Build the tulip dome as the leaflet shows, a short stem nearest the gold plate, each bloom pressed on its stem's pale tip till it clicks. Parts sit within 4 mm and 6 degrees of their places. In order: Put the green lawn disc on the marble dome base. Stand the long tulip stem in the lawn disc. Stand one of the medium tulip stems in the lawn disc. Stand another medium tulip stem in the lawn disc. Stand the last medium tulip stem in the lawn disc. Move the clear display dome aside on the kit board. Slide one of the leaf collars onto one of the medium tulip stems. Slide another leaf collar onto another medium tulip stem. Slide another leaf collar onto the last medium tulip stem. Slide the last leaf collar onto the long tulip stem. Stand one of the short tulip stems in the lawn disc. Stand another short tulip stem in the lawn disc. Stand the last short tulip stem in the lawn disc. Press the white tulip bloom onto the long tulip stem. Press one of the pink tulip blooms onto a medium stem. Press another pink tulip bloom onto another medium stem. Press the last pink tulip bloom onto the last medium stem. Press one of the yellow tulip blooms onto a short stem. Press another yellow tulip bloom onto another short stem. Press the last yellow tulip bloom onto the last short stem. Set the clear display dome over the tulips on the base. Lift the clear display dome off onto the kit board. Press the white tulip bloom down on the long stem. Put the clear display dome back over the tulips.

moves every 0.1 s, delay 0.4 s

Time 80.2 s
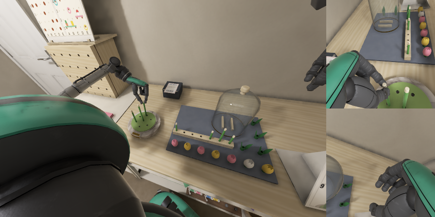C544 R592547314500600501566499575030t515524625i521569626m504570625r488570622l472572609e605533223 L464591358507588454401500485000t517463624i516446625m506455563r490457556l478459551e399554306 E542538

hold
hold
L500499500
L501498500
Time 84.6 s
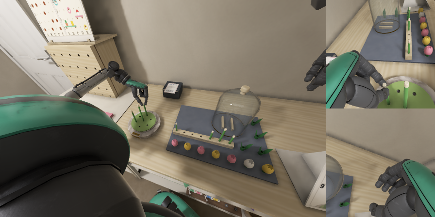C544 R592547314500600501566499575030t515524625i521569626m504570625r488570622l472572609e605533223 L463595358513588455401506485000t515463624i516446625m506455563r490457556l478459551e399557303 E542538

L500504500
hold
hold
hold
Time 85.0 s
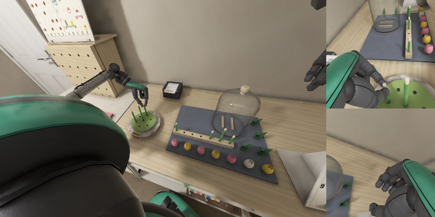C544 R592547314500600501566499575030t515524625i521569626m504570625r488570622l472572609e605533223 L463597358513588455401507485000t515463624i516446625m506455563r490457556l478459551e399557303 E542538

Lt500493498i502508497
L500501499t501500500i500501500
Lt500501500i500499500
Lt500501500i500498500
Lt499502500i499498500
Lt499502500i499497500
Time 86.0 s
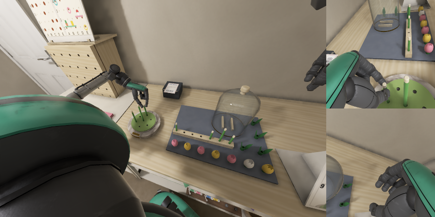C544 R592547314500600501566499575030t515524625i521569626m504570625r488570622l472572609e605533222 L463598357513588455401507485002t515466624i516443626m506455563r490457556l478459551e399558303 E542538

L493483513m500500504r500501503l501501505
L495479511m500500503r500499505l501501504
L498477506m500500502r500501505l501501504
L499480502m500500502r500501505l500500502
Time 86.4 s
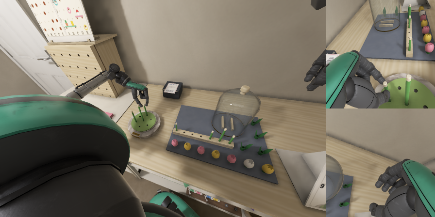C544 R592547314500600501566499575030t515524625i521569626m504570625r488570622l472572609e605533223 L462596360513588455401507485004t515468624i516439626m506457567r490459559l478460554e399556305 E542538

L500488499m500500502l500500501e499496500
L500495499m500500502l500500501
Lm500500502
Lm500500502
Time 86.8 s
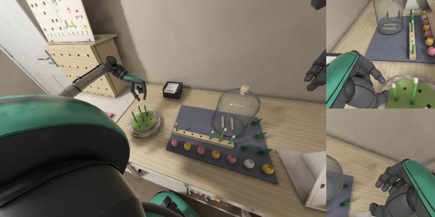C544 R592547314500600501566499575030t515524625i521569626m504570625r488570622l472572609e605533222 L460588363513588455401507485005t515468624i516439626m506457570r490460565l479461559e400553307 E542538

Lm500500502
hold
L502499500500499500500
L505499500499498502500
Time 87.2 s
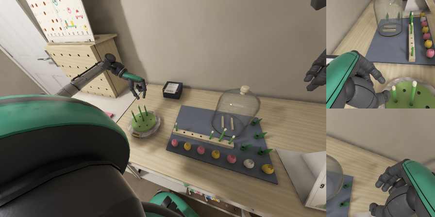C544 R592547314500600501566499575030t515524625i521569626m504570625r488570622l472572609e605533222 L460587363513588455401507485005t515468624i516439626m506457572r490460566l479461560e400553307 E542538

L511498500499496504500e503503503
L516496501499495506500e505506504
L522494501499492507500e507508506
L526492502499490508500e508506507
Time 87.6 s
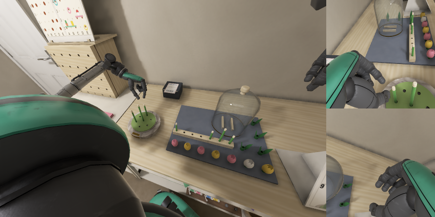C544 R592547314500600501566499575030t515524625i521569626m504570625r488570622l472572609e605533223 L461587363513588455401506484005t515468624i516439626m506457574r490460566l479461560e400553307 E542538

L531489502499488508500e510506508
L535485503501486508500e512506510
L537481504502484507500e513505511
L539479504504483505500e513505511
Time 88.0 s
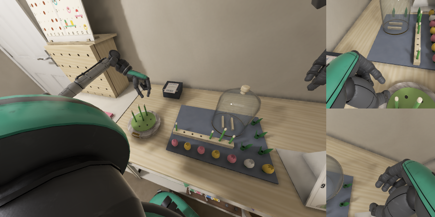C545 R592546314500600501566499575030t515524625i521569626m504570625r488570622l472572609e605533222 L469585363508588454403496474005t515468624i516439626m506457574r490460566l479461560e402554309 E542538

L539475504505483503500e514504511
L539472503506483501500e514502511
L536469502506483499500e513500511
L533469501506484497500e512499510
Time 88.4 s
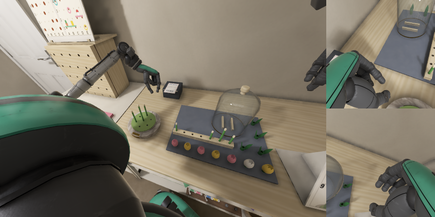C544 R592547314500600501566499575030t515524625i521569626m504570625r488570622l472572609e605533223 L484578365508590458412487455005t515468624i516439626m506457574r490460566l479461560e407556314 E542538

L529471500506486496500e511499509
L524474500505488496500e509498507
L518480499504491496500
L512485499503494497500
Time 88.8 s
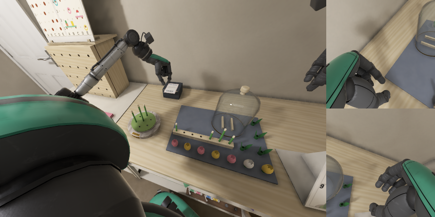C544 R592547314500600501566500575030t515524625i521569626m504570625r488570622l472572609e605533223 L499567367516593468424491435005t515468624i516439626m506457574r490460566l479461560e413556319 E542538

L506491500502497498500
hold
L500499500
hold
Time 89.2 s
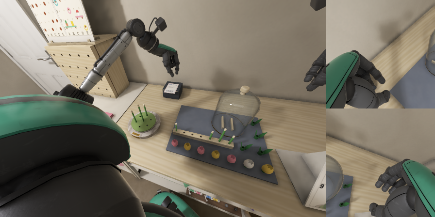C544 R592547315500600501566499575030t515524625i521569626m504570625r488570622l472572609e605533223 L507559367525594477433499426005t515468624i516439626m506457574r490460566l479461560e416555321 E542538

hold
L507504491500501500500t500501500i499499499
L515510482500503500500t500502500i499498499
L525518470500506500500
L531522462500508500500
L534524457500509500500
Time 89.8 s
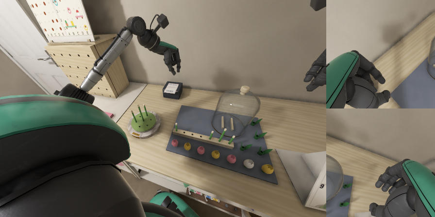C544 R592547315500600501566499575030t515524625i521569626m504570625r488570622l472572609e605533223 L508558367526594477434500425005t515468624i516439626m506457574r490460566l479461560e416555321 E542538

L535524457500509500500
L535524457500508499500
L535525457500508499500
L535525456500509500500
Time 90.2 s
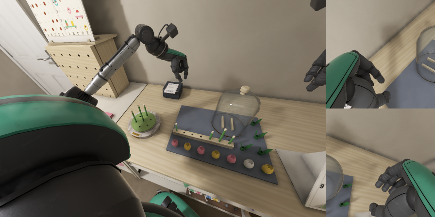C544 R592547314500600501566499575030t515524625i521569626m504570625r488570622l472572609e605533223 L518565354523594475428500431008t515470624i515437625m507457574r490460566l479461560e419560322 E542538

L535524456500509500500
L535524457500508500500
L533523459499508500500
L527519467500507500500
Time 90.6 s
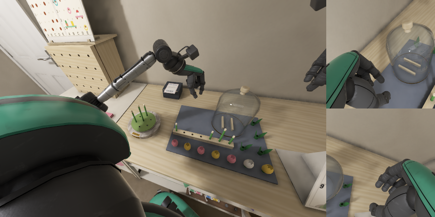C544 R592547315500600501566499575030t515524625i521569626m504570625r488570622l472572609e605533223 L532575337521594473420500440008t515470624i515437625m507457574r490460566l479461560e428568323 E542538

L519513476500505500500
L510507488
hold
L500500500
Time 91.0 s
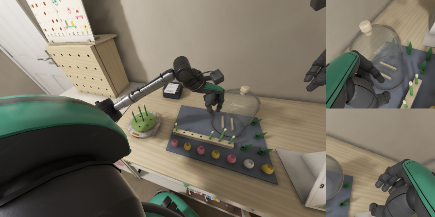C544 R592547315500600501566499575030t515524625i521569626m504570625r488570622l472572609e605533223 L545584320517594470414500450008t515470624i515437625m507457574r490460566l479461560e439576322 E542538

hold
hold
L501506498
L502513496
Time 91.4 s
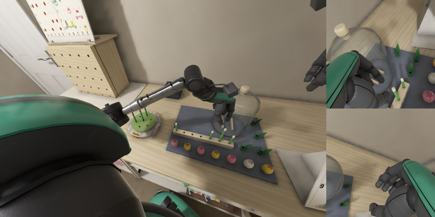C544 R592547315500600501566499575030t515524625i521569626m504570625r488570622l472572609e605533223 L549587316516594470412500452008t515470624i515437625m507457574r490460566l479461560e442577322 E542538

L504519494
L504520493500500499500
L504518494
L502514495
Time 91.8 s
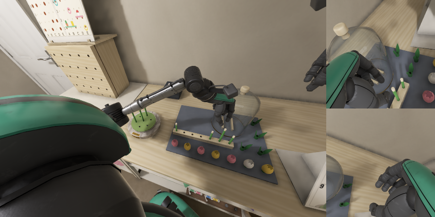C544 R592547315500600501566499575030t515524625i521569626m504570625r488570622l472572609e605533223 L549589315516594470412500452008t515470624i515437625m507457574r490460566l479461560e442578321 E542538

L501508497
hold
hold
Lt500497500i500500501
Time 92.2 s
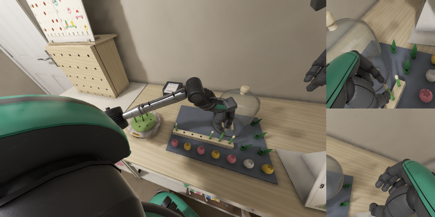C544 R592547314500600501566499575030t515524625i521569626m504570625r488570622l472572609e605533223 L551596313517594470412500452008t515470624i515437625m507457574r490460566l479461560e441581319 E542538

Lt500495500i500503501
hold
Lt500496500i501506500
Lt500496500i501507500
Lt500496500i501506500
Lt500496500i501507499
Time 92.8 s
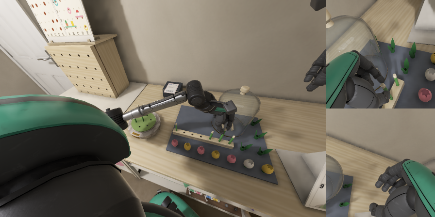C544 R592547315500600501566499575030t515524625i521569626m504570625r488570622l472572609e605533223 L551597313517594470412501452004t515467624i515438626m507457574r490460566l479461560e441581319 E542538

Lt500495498i501506497r500500499l500500499
Lt501489496i502511495m500500497r500500497l500500497
Lt502484493i503515493l501500497
Lm500500497r500500497
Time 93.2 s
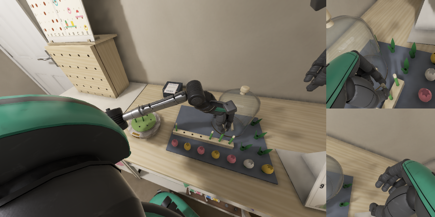C544 R592547315500600501566499575030t515524625i521569626m504570625r488570622l472572609e605533223 L551597313517594470412501452000t515464625i516443626m506457574r490460566l479461560e441581319 E542538

Lt501490497i501510497m500500497r500500497l501499497
Lt501495499i500507498m500500497
Lm500500497r500500497
Lm500500497r500500497l500500498
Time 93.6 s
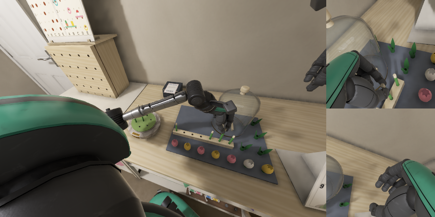C544 R592547315500600501566499575030t515524625i521569626m504570625r488570622l472572609e605533222 L551597313517594470412501452000t515462624i517445625m506457571r490460564l479461557e441581319 E542538

Li500506498m500500497
L500494500
L500484500t502493498m500499498r499499499l500499499
L500475501
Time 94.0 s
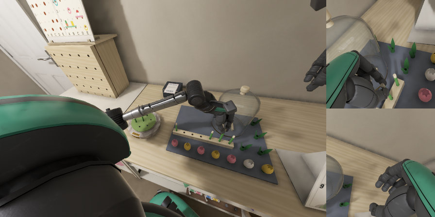C544 R592547315500600501566499575030t515524625i521569626m504570625r488570622l472572609e605533223 L551597313517594470412501452000t515463624i517445626m507457568r491460560l479460554e441581319 E542538

L498473503500501500500
L492477511499502500500r500498499
L484482525500505500500
L474487537500507500500t500492497i501507497
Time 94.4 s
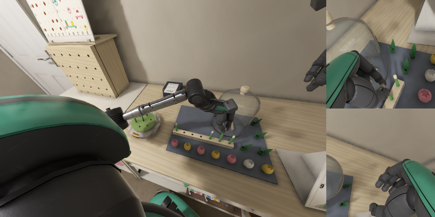C544 R592547314500600501566499575030t515524625i521569626m504570625r488570622l472572609e605533222 L551593313517594470412501452000t515463624i516445626m507456565r490460558l479460553e442580320 E542538

L465489541500508500500t500493498i501506498
L458491539500509500500
L452494533500509500500
L448496528500509500500
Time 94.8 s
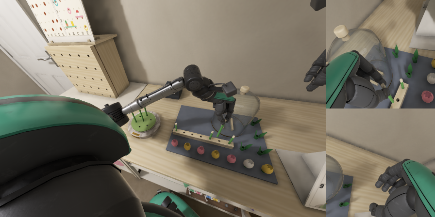C544 R592547315500600501566499575030t515524625i521569626m504570625r488570622l472572609e605533223 L547585319516594470410501456000t516463624i516445626m507456565r490458557l479459552e438575323 E542538

L445498524500509501500t501492497i501509497
L445499520500510501500t502490497i502510497m500499499r500500499l500499499e462479485
L444500518500509501500t502489496i502512496r500499499e468488482
L444501515500509500500t501487496i502513495e476502479
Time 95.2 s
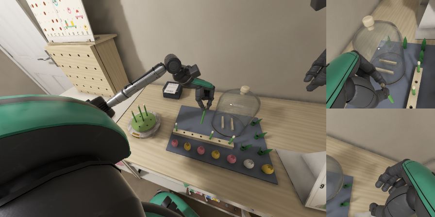C544 R592547314500600501566499575030t515524625i521569626m504570625r488570622l472572609e605533222 L529582334512594468406501467000t515463624i516444626m507456565r490458557l479459552e422567320 E542538

L442503513499510501500t501486495i502514494m500500499
L442505509499510501500t502485495i503515494
L441507504500510501500r500500499
L442511496500509501500
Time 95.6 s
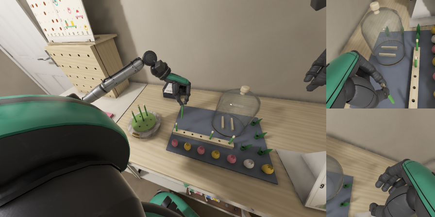C544 R592547314500600501566500575030t515524625i521569626m504570625r488570622l472572609e605533223 L507581342508594467402501479000t516463624i516445626m507455564r490457557l478458552e409561313 E542538

L444515488499509502500
L453516484499508502500
L464513486499507502500e492508478
L478508490e492500486
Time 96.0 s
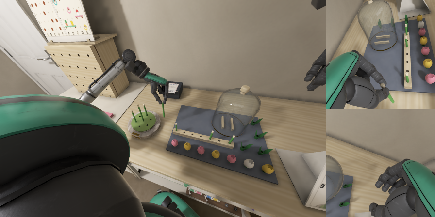C544 R592547314500600501566500575030t515524625i521569626m504570625r488570622l472572609e605533222 L484583345505594467400502492000t516462624i517445626m507455563r490457556l478458551e405570303 E542538

L490504495500502501500e494497494
Lt501490496i500510496l500500499e498500498
Lt501494498i499506498
L500500500499500501500i500506498l500501500
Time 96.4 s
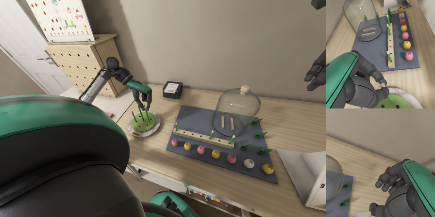C544 R592547314500600501566499575030t515524625i521569626m504570625r488570622l472572609e605533223 L467588340501594466400501502000t516462624i518445626m507455563r490457556l478458551e402574294 E542538

Lm500500501r500500501
Ll501500501
L501500500
L503501500
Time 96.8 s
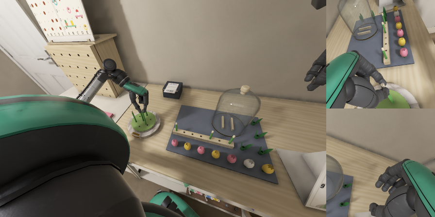C544 R592547314500600501566499575030t515524625i521569626m504570625r488570622l472572609e605533222 L465589339500594466400501503000t515463624i516444626m507455563r490457556l478458551e401574293 E542538

L504502500
L504503500
L504503500
L503503500
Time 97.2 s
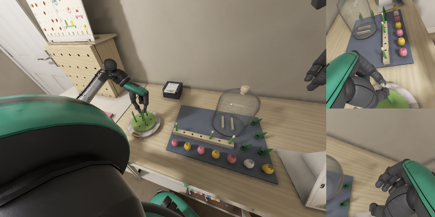C544 R592547314500600501566499575030t515524625i521569626m504570625r488570622l472572609e605533223 L465589339499594465400500503000t516463624i516444626m507455564r490457557l479458551e401574294 E542538

L501503500
L500504500
L499504500
L500504500
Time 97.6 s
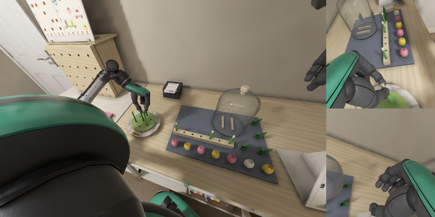C544 R592547314500600501566499575030t515524625i521569626m504570625r488570622l472572609e605533223 L467590339499594465400500503000t516463624i516444626m507455564r490457557l479458551e402574294 E542538

L500503500500500499500
L499503499500500498500
L497503499500500497500
L496503500500500497500
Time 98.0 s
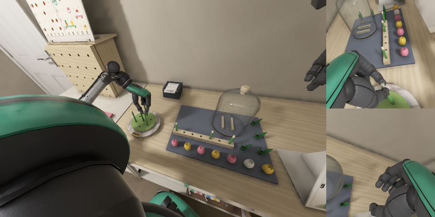C544 R592547314500600501566499575030t515524625i521569626m504570625r488570622l472572609e605533223 L467592339499594465400500503000t516463624i516444626m507455564r490457557l479458551e402574293 E542538

L495503500500500496500
L496504500
L497505500500500498500
L499505500
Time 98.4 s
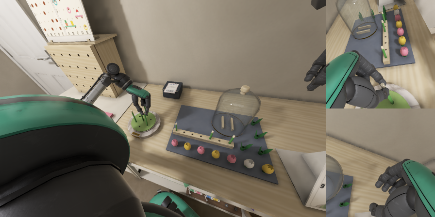C544 R592547314500600501566499575030t515524625i521569626m504570625r488570622l472572609e605533222 L467593339502594465400503502000t516463624i516444626m507455564r490457557l479458551e402576292 E542538

L500505500
L500505500
L500505500
hold
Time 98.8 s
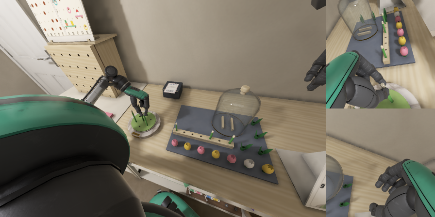C544 R592547314500600501566499575030t515524625i521569626m504570625r488570622l472572609e605533223 L465595339505594465400507503000t516463624i516444626m507455564r490457557l479458551e402578290 E542538

L500501500
L500500500
hold
hold
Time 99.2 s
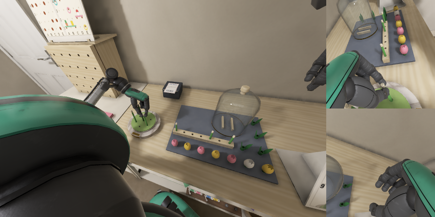C544 R592547314500600501566499575030t515524625i521569626m504570625r488570622l472572609e605533222 L465597339505594465400507503000t516463624i516444626m507455564r490457557l479458551e402578289 E542538

Lt501497499i501503499
L500501500t500501500i500501500
Li500499500
Lt500502500i500498500
Lt500502500i500497500
Lt500503500i499497500
Lt500503500i499496500m500500502r500501502l500501501
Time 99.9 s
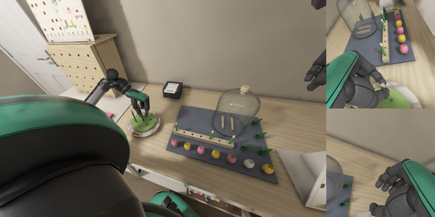C544 R592547314500600501566499575030t515524625i521569626m504570625r488570622l472572609e605533223 L465598339505594465400507503000t516464624i516444626m507455564r490457557l479458551e402578289 E542538

Lr500500503
Lm500502505r500502506l500502505
Lm500501503r500500504l500501504
Lm500503505r499500503
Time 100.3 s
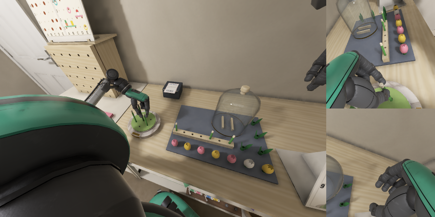C544 R592547314500600501566499575030t515524625i521569626m504570625r488570622l472572609e605533222 L465598339505594465400507503004t515467624i516440626m507455564r490457557l479458552e402578289 E542538

R500500498 L500498499m500501504r500500502l500500502
R499501491502498502500 L499490497r500500502
R499503482503495504500 L499482495t500503500i500498499m500500502l500500502
R499505468505491507500 L504480495500499500500t500508500i500492499m499499502r500501501
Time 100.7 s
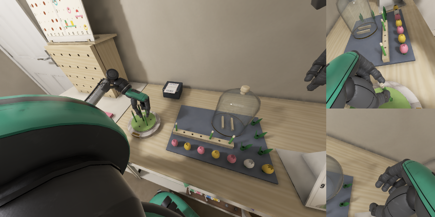C544 R592547314500600501566499575030t515524625i521569626m504570625r488570622l472572609e605533222 L465598339505594465400507503005t515468624i515438626m507457569r490458562l478460556e402578289 E542538

R498507458506489509500 L512481497500497500500t500513501i500487500r500501501
R498509453507487511500 L528483499499494500500t500511500l501500501
R498509452507487512500 L542482501499492501500m500500501r500501501
R498509452506487512500 L551482502499490501500m500500501
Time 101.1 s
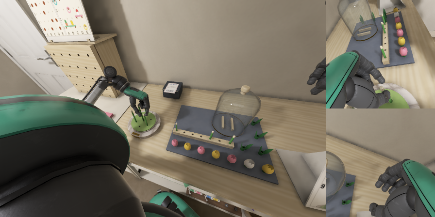C544 R592548308495600504561499579030t515524625i521569626m504570625r488570622l472572609e609536214 L466592338506594466400507502008t515470624i516436625m507457573r490458564l478460558e402577290 E542538

R498509452506487512500 L553481502499490501500l500501501
R498509453505486513500 L554482502498489500500e506476530
R498508456504487512500 L554481503499489500500
R498506465503490510500 L554481503499489499500
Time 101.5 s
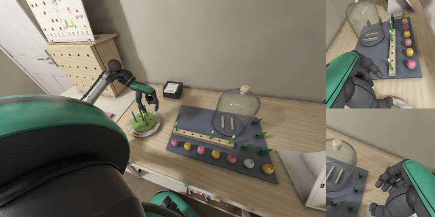C544 R590551290479597512547499589030t515524625i521569626m504570625r488570622l472572609e612544189 L480585338508593465400505492025t515481624i516425626m506457574r490460566l479460559e403574297 E542538

R499504476502493507500 L553481503499489499500
R500502488 L546484503499490499500e513462528
L538487504499491500500e520487522
R499500500500500501500 L536488503499492499500e530516518
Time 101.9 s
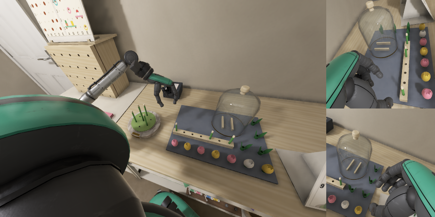C544 R589555273463592512531500595030t515524625i521569626m504570625r488570622l472572609e608543165 L502578339511593464402504479025t515481624i516425626m506457574r490460566l478461560e406562310 E542538

L542486503499491499500e542527519
L549483502499490500500
L554481502499489500500
L555482502499489500500
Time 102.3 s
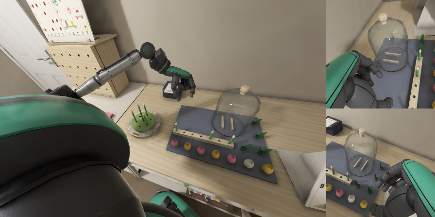C544 R589555270460591512528500596030t515524625i521569626m504570625r488570622l472572609e606542161 L518573340515592464406503467025t515481624i516425626m506457574r490460566l478461560e414556320 E542538

L554482502499489500500
R500499500 L553481502498489500500
L552482502498489499500
L550483502499490499500
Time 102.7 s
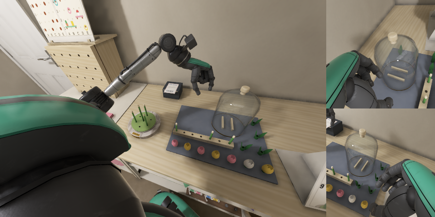C544 R589556270459591512528500596030t515524625i521569626m504570625r488570622l472572609e606542161 L539566341520592465411502454025t515481624i516425626m506457574r490460566l478461560e435563328 E542538

L541486502500492499500
L530489502500494500500
L515495502500496500500
L505498501
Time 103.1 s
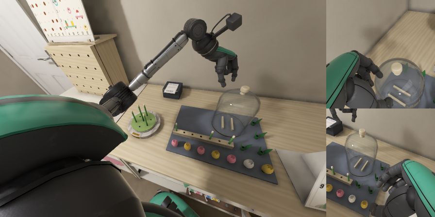C544 R589555270459591512528500596030t515524625i521569626m504570625r488570622l472572609e606542161 L560559342524591466418500442025t515481624i516425626m506457574r490460566l478461560e457561332 E542538

hold
hold
hold
L501508498
